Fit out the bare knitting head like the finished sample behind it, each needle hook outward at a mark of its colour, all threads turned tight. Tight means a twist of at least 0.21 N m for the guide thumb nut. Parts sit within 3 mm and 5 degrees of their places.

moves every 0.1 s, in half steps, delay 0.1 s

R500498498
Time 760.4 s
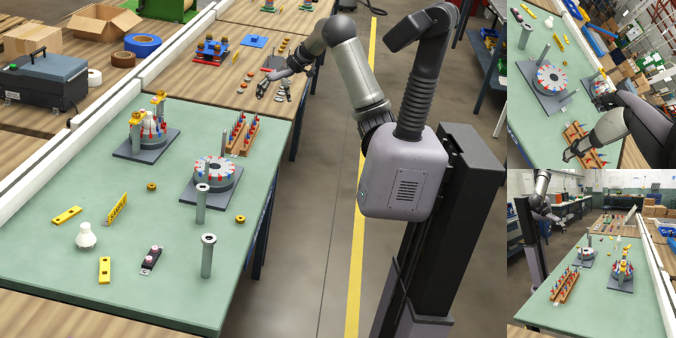C531 R540683673500600500400500499081t513490603i518589604m503590605r489590602e571606610

Rm500499500
Ri498500500m500484499r500491501
Ri496500500m500463488r500464495
Ri496500500m501452468r502446473
Ri497500500m502463463r502456456
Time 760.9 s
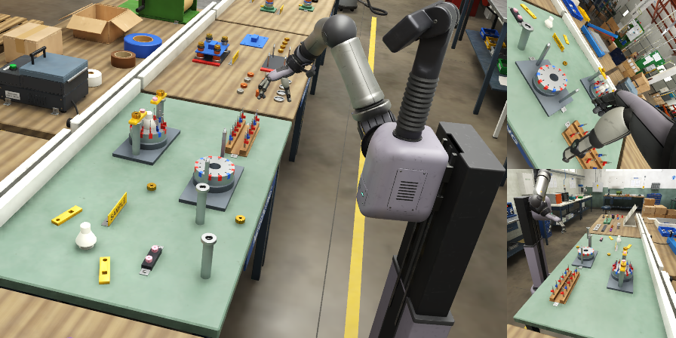C531 R540683673500600500400500499074t513490603i515589604m503563600r489567602e571606610

Rm502483472r502479460
Rm501496487
Rm500499494
Rm500500496r500500497
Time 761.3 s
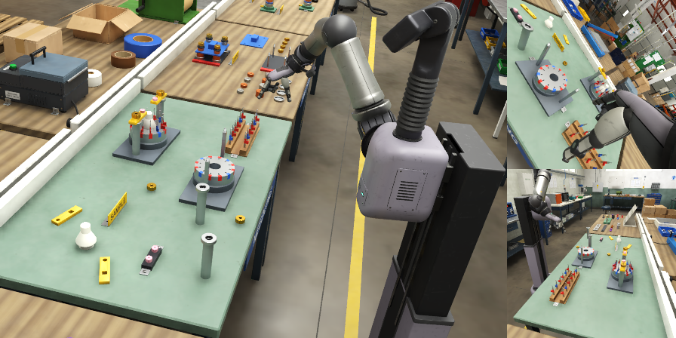C531 R540683673500600500400500499061t513490603i513589604m505537566r491534558e571606610

B501497497
B505489491
B509478482
B514467474
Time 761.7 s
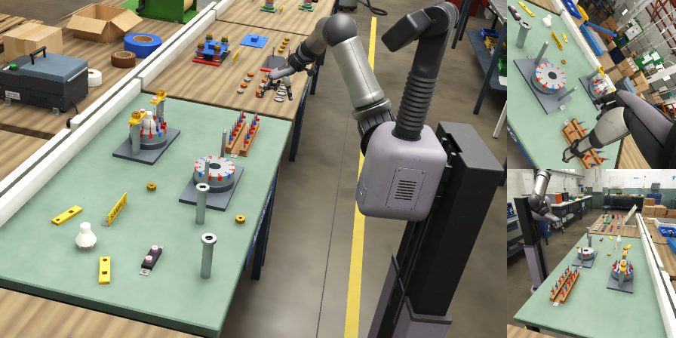C531 R541682676500600500400500501061t513489603i513589604m505537563r491534556e571606613

B517458466
B520450460
B521445456
B522441453
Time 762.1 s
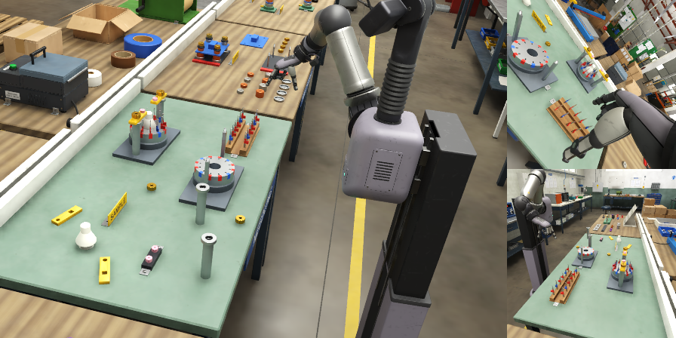C531 R548683705500600500401500512061t513489603i513589604m505537563r491534556e571606636

B523440451
B523441452
B521445455
B519450460
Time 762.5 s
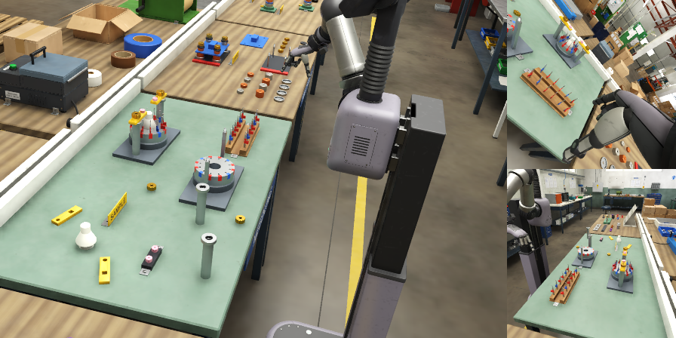C531 R561684737500600500403500525061t513489603i513589604m505537563r491534556e576606669

B517457465
B514466472
B510476480
B505487489
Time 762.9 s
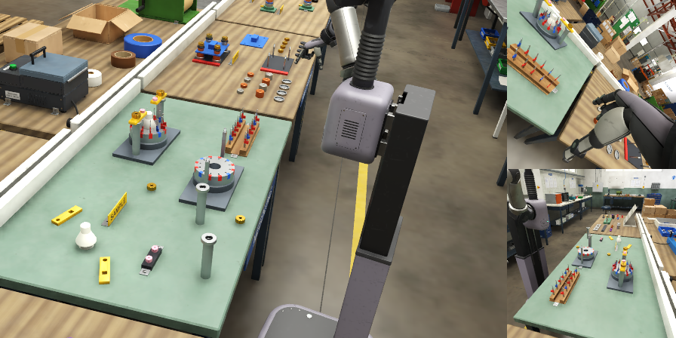C531 R577684764500600499407500536061t513489603i513589604m505537563r491534556e582605692

hold
hold
hold
hold
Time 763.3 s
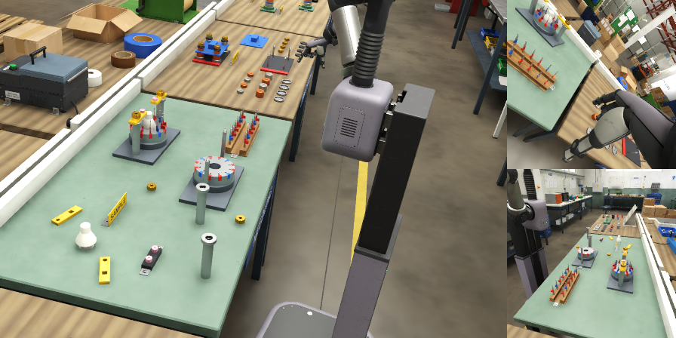C531 R578683765500600500407500537061t513489603i513589604m505537563r491534556e584605696

hold
hold
hold
hold
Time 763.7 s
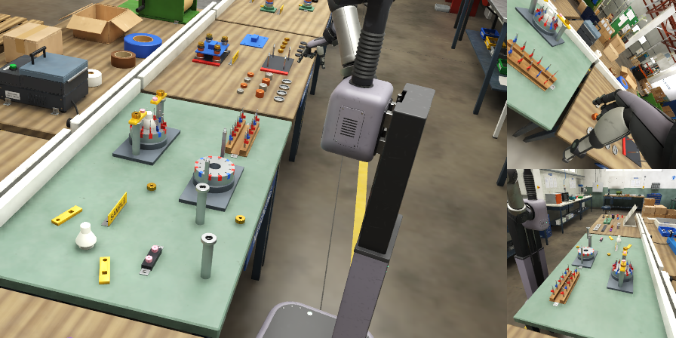C531 R579683766500600500407500537061t513489603i513589604m505537563r491534556e584606696

R500500498
R500512498e502514502
R500526500e500530502
R498542498e500544502
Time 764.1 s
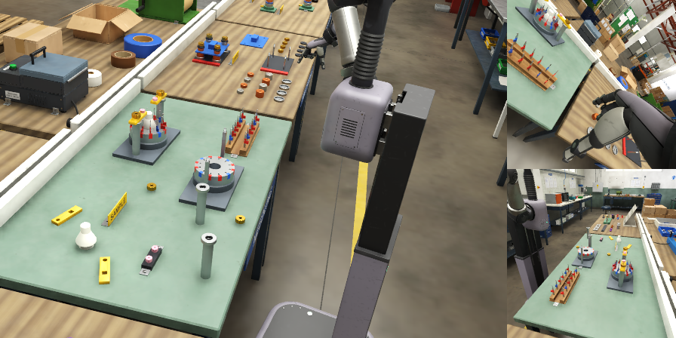C531 R579685766500600500407500537061t513489603i513589604m505537563r491534556e584606696

R498554498e500550504
R498556496e502552504
R500554498e502552504
R500550498e502550502
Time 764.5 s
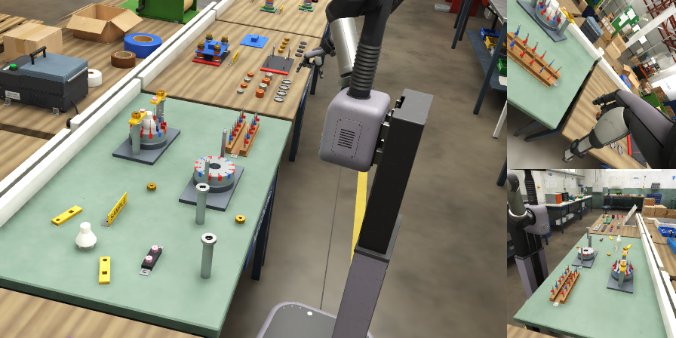C531 R579695766500600500407500537061t513489603i513589604m505537563r491534556e584615697

R500546498e500550502
R498546498e500550502
R498548498e500550502
R498546498e500550502
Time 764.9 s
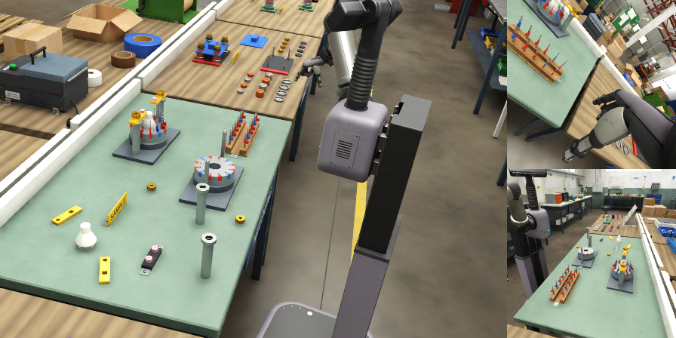C531 R579704766500600500407500537061t513489603i513589604m505537563r491534556e584624697

R500546498e502550502
R500542498e500548500
R500534498e500546496
R500520498e500532496
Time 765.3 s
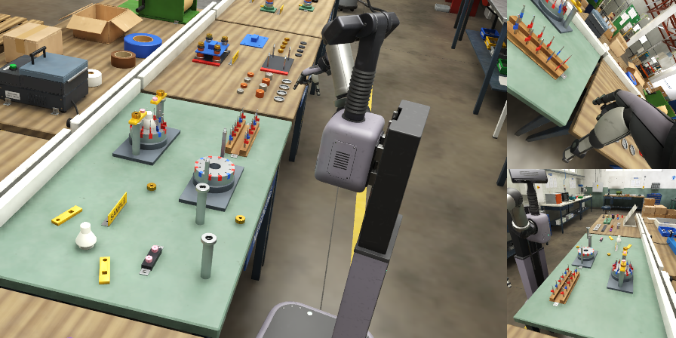C531 R579712766500600500407500537061t513489603i513589604m505537563r491534556e584633697

hold
hold
hold
hold
R498476498
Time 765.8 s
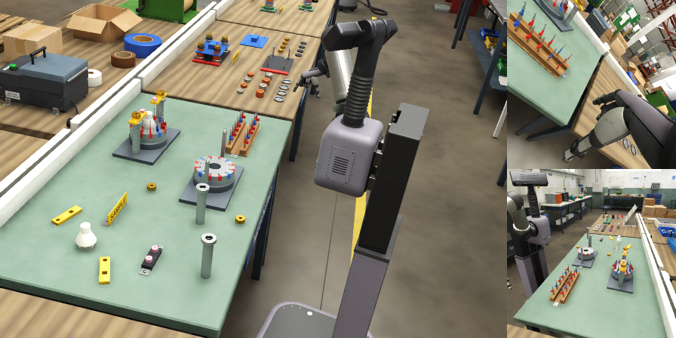C531 R579714766500600500407500537061t513489603i513589604m505537563r491534556e584637696

R498450498
R498414496
R500394496
R500400496
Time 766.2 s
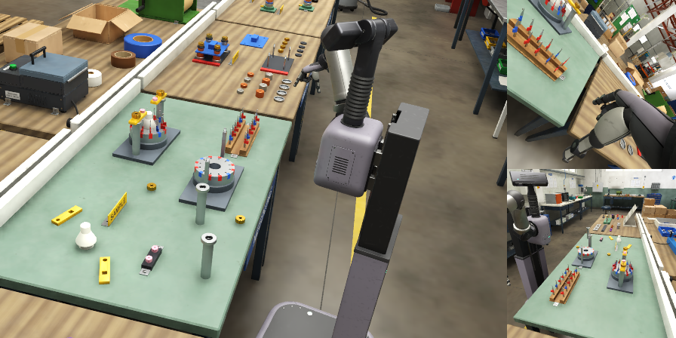C531 R578706766500600500407500537061t513489603i513589604m505537563r491534556e583635693

R500422498
R500456498
hold
hold
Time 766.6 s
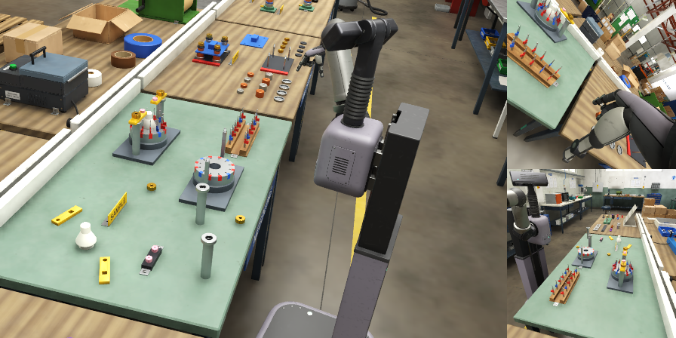C531 R579691765500600500407500537061t513489603i513589604m505537563r491534556e583633690

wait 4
R498498496
hold
hold
hold
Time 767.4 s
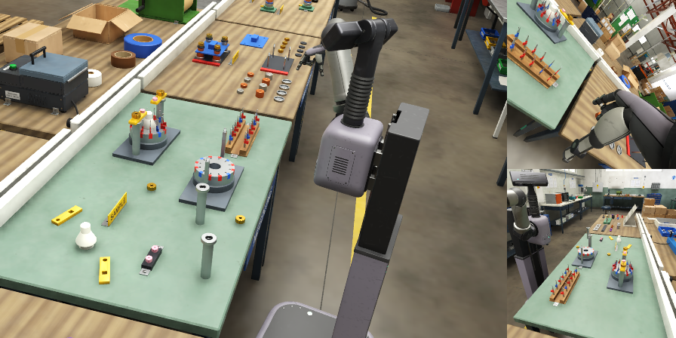C531 R578691765500600500407500537061t513489603i513589604m505537563r491534556e583633689

hold
R498500498
R492502499502496500500
R482506498502492502500
R470512499504484504500
R454518499505478507500
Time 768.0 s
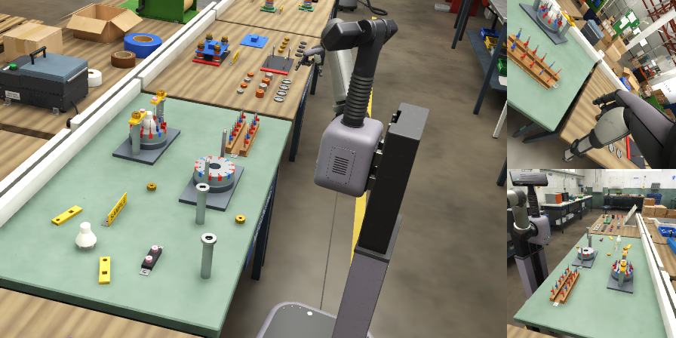C531 R577692765500600500406499535061t513489603i513589604m505537563r491534556e583633689

R440522497509470509500
R424526494513464513500
R411530488514458516500e506508517
R397532482516454520500
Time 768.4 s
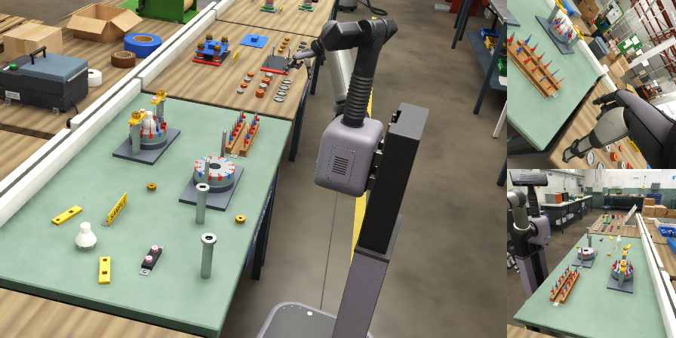C531 R565696765492600506401491515061t513489603i513589604m505537563r491534556e582634691

R384530477519450526500
R371526469523448531500
R362522460526446537500
R355514448528448541500
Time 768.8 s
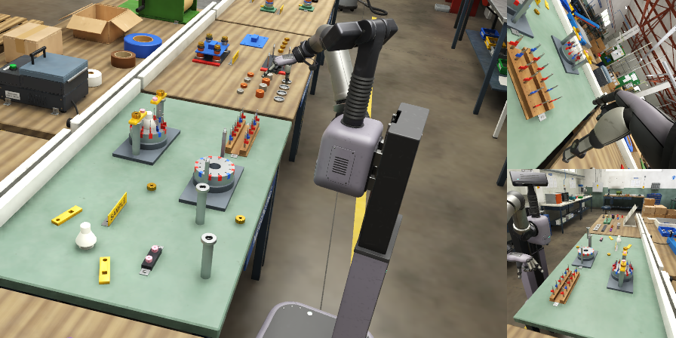C531 R542702761473596512405476481061t513489603i513589604m505537563r491534556e583636695

R350506439527452547500e503518527
R349498431524460553500e507520531
R353492425514474556500e510524535
R364490424498490554500e510528537
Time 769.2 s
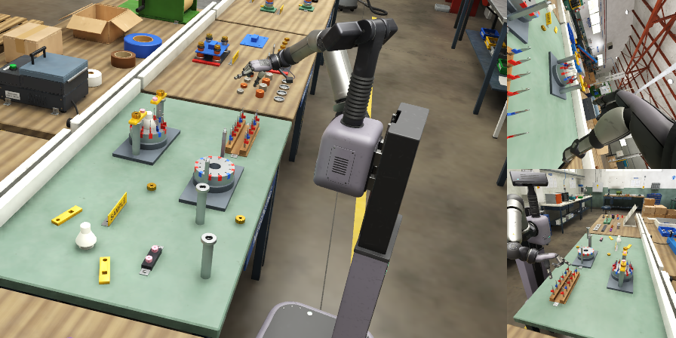C531 R514703750442580515425455450061t513489603i513589604m505537563r491534556e582639699

R376492424479508546500e516530540
R390496423454522535500e523534545
R408500419429532520500e533538548
R426502409409532506500e539542551
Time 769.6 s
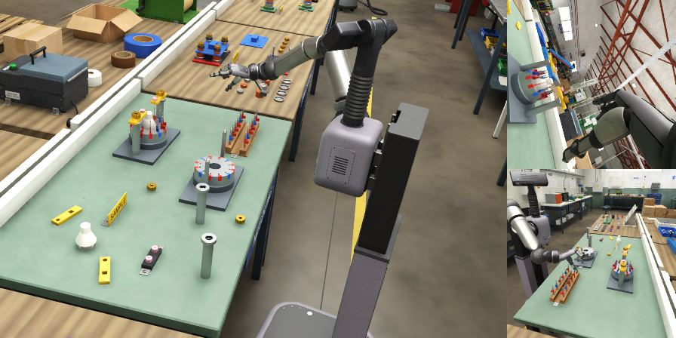C531 R491701736423564507438430465061t513489603i513589604m505537563r491534556e584645706

R444498393396526492500e545546549
R462486373389516482500e549550548
R482468355390502476500e551552544
R503446343400488473500e550552538
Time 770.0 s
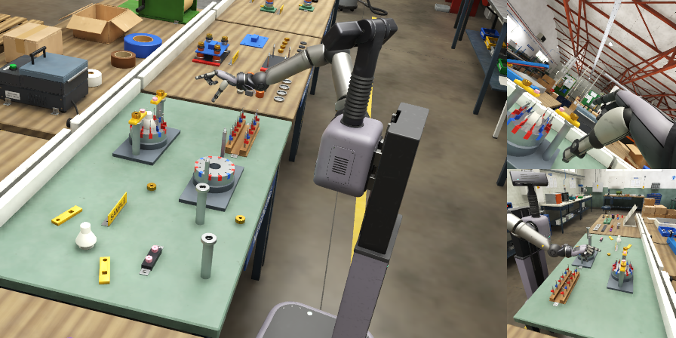C531 R481701715426563477433430523061t513489603i513589604m505537563r491534556e592653715

R524432340419472471500e547552533
R543428348447460472500e541552531
R557436368481450476500e531552528
R564456396516444482500
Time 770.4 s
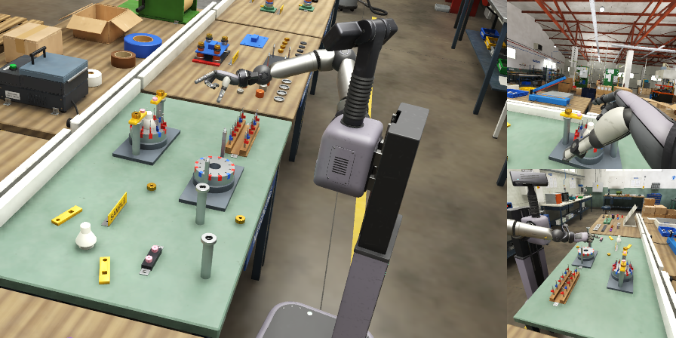C531 R486689686445556438416459536061t513489603i513589604m505537563r491534556e600661721

R565478427545438491500
R559498462566436501500e496540514
R553510492578434509500e491536511
R549516514579434513500e487532509
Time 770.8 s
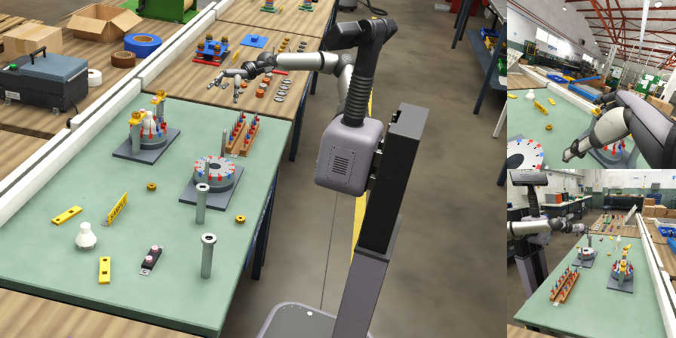C531 R498686674472576442409459490061t513489603i513589604m505537563r491534556e602668724

R547516525575436514500e487526507
R546514535569438516500e489526507
R546512541561440515500e491522505
R543510545555442512500e493524505
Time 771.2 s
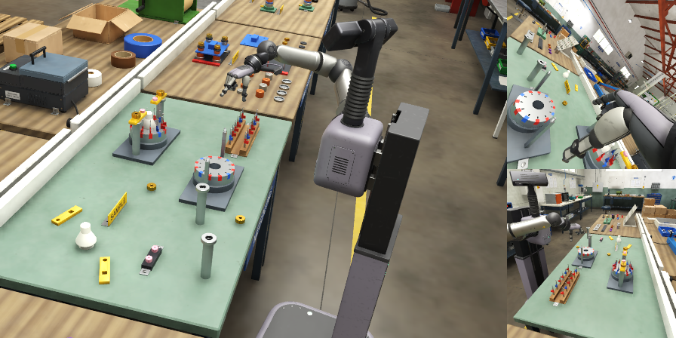C531 R507689681481594473427468439061t513489603i513589604m505537563r491534556e600674726

R541506545547446511500e494518503
R537504544541450511500e496518504
R536502540533456508500e496518504
R532502536527462507500e500512502
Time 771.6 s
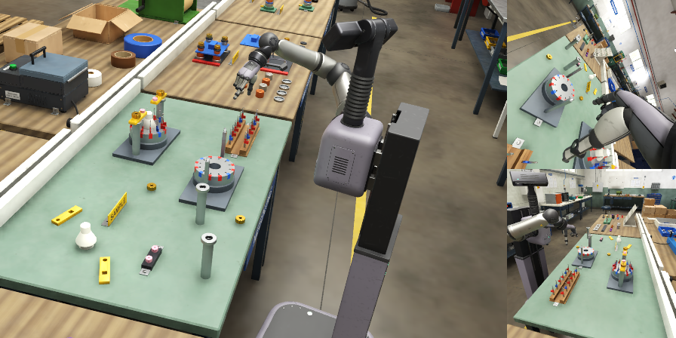C531 R515691690479598494455485412061t513489603i513589604m505537563r491534556e599678727

R528500533524466505500e500512502
R525500527520472504500e498510502
R518500520514478502500
R513500513510486501500
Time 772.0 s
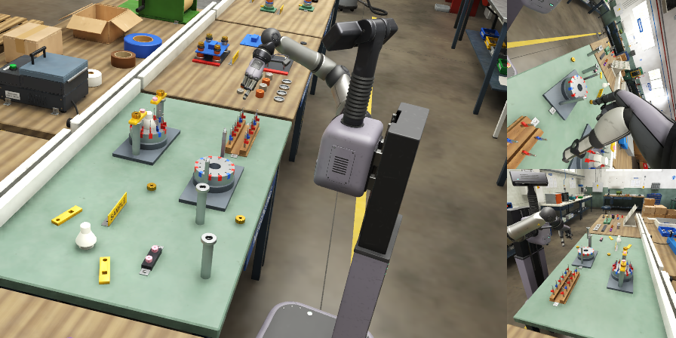C531 R520691697475597503474497403061t513489603i513589604m505537563r491534556e599680727

R507498507506492501500
hold
hold
hold
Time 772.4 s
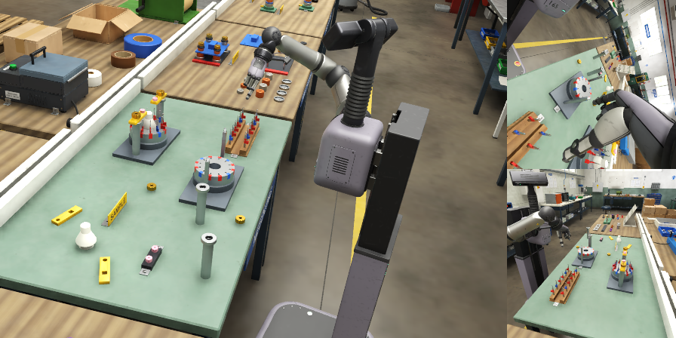C531 R521691698475597505479500402061t513489603i513589604m505537563r491534556e599680727

R500518496t500505501i500496501
R500542498t500512501i500489501
R500576498t500512501i500487501
R500600498t500513500i500487500
R500616498t500512500i500487500
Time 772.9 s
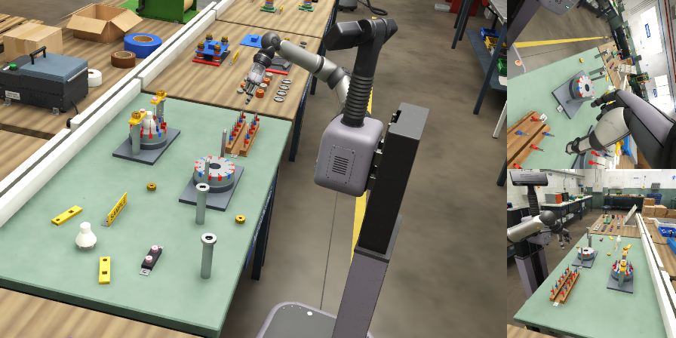C531 R521698698475597506479500402046t513499605i513579605m505537563r491534556e601682728

R500616498t500512500i500487500
R500596498t500513500i500488500
R500570496t500511500i500488500
R500538498t500508500i500489500
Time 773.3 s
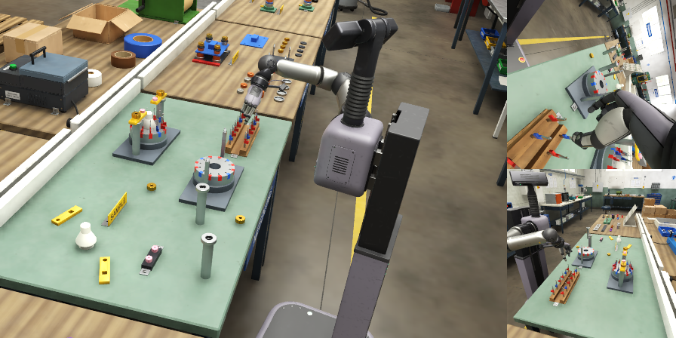C531 R521718698475597505479500402024t513513605i513563605m505537563r491534556e606687728

Rt500509500i500495500
R500502498t500503500i500495500
Rt500504500
Rt500500499i500499500
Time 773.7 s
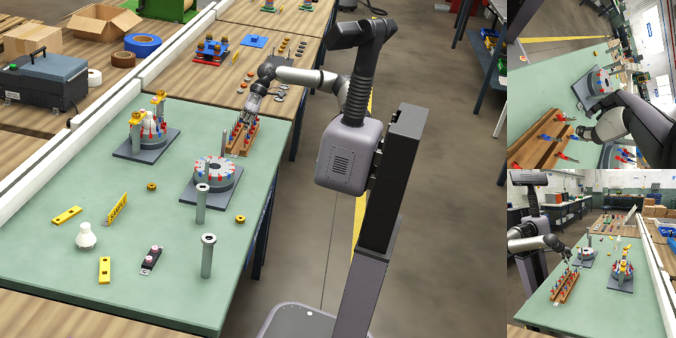C531 R521723698475597505479500402010t513523605i513554605m505537563r491534556e606688728

R500500498t500508498i501492498m500500499r500500499
R500512498t500503499i500497499
R502526496t500508498i501491497m500500498r500500498e504516502
R502538496500498500500t501512497i502489496m500500497r500500497e504518500
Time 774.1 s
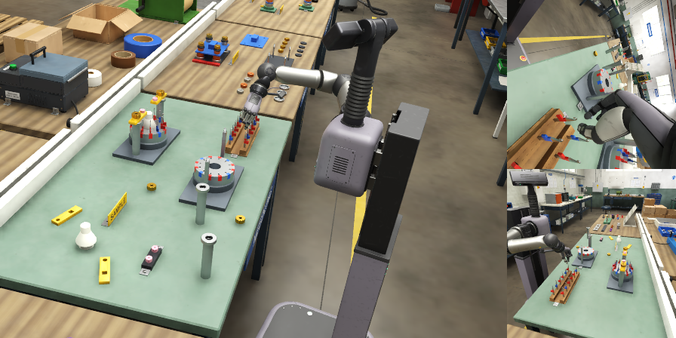C531 R521724698475597505479500402002t513528603i514548604m505537562r491534555e607689728

R500542496t501511497e504514500
R500540498t499495502i498509503m500500502r500500502
R500544498t500492503i498513504
R498528500t500492502i497513503m500500502
